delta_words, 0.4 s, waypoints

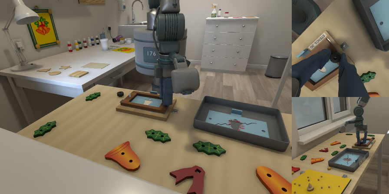R 68 295 523, 0 100 0, 19 0 -98, 28. Base. Camera 340, -2 47 89, 100 3 0

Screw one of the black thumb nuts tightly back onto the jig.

R right 1 ccw 1 open 14 B500500500
